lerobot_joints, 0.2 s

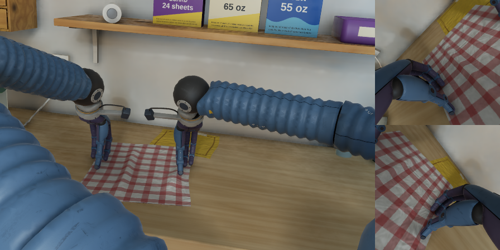R joints 105 -15 -92 57 -115 75 -113, 814 398 21, -5 -1 -100, 99 15 -5, 43, tips 15 13 144, 23 71 142, 6 70 142, -10 71 137. L joints -26 121 19 94 95 -39 35, 782 612 19, -5 -1 -100, -99 -15 5, 44, tips 15 -12 144, 23 -70 142, 6 -70 142, -10 -71 137. Torso joints 220. Camera -184 230 469, 94 15 -31, 18 -98 7
{"right_j1.pos": 105.1, "right_j2.pos": -14.9, "right_j3.pos": -91.5, "right_j4.pos": 56.5, "right_j5.pos": -115.0, "right_j6.pos": 75.2, "right_j7.pos": -113.4, "right_grip.pos": 37, "right_thumb_x.pos": 15.3, "right_thumb_y.pos": 12.6, "right_thumb_z.pos": 144.2, "right_index_x.pos": 22.9, "right_index_y.pos": 70.6, "right_index_z.pos": 142.1, "right_middle_x.pos": 5.9, "right_middle_y.pos": 70.2, "right_middle_z.pos": 142.4, "right_ring_x.pos": -10.4, "right_ring_y.pos": 71.2, "right_ring_z.pos": 137.4, "left_j1.pos": -26.3, "left_j2.pos": 121.3, "left_j3.pos": 19.4, "left_j4.pos": 93.7, "left_j5.pos": 94.8, "left_j6.pos": -39.2, "left_j7.pos": 35.1, "left_grip.pos": 38, "left_thumb_x.pos": 14.6, "left_thumb_y.pos": -11.7, "left_thumb_z.pos": 144.2, "left_index_x.pos": 23.4, "left_index_y.pos": -70.5, "left_index_z.pos": 141.8, "left_middle_x.pos": 5.9, "left_middle_y.pos": -70.2, "left_middle_z.pos": 141.8, "left_ring_x.pos": -10.4, "left_ring_y.pos": -71.2, "left_ring_z.pos": 137.4, "t1.pos": 219.6}

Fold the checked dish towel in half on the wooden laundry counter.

{"right_j1.pos": 104.9, "right_j2.pos": -14.8, "right_j3.pos": -91.7, "right_j4.pos": 56.7, "right_j5.pos": -115.1, "right_j6.pos": 75.1, "right_j7.pos": -113.2, "right_grip.pos": 37, "right_thumb_x.pos": 15.2, "right_thumb_y.pos": 11.8, "right_thumb_z.pos": 143.6, "right_index_x.pos": 23.4, "right_index_y.pos": 70.5, "right_index_z.pos": 142.0, "right_middle_x.pos": 5.9, "right_middle_y.pos": 70.6, "right_middle_z.pos": 142.9, "right_ring_x.pos": -10.4, "right_ring_y.pos": 71.1, "right_ring_z.pos": 137.5, "left_j1.pos": -26.4, "left_j2.pos": 121.3, "left_j3.pos": 19.2, "left_j4.pos": 94.0, "left_j5.pos": 94.0, "left_j6.pos": -38.7, "left_j7.pos": 35.7, "left_grip.pos": 37, "left_thumb_x.pos": 14.7, "left_thumb_y.pos": -10.9, "left_thumb_z.pos": 144.1, "left_index_x.pos": 23.4, "left_index_y.pos": -70.5, "left_index_z.pos": 141.7, "left_middle_x.pos": 5.8, "left_middle_y.pos": -70.1, "left_middle_z.pos": 141.8, "left_ring_x.pos": -10.4, "left_ring_y.pos": -71.1, "left_ring_z.pos": 137.5, "t1.pos": 219.7}
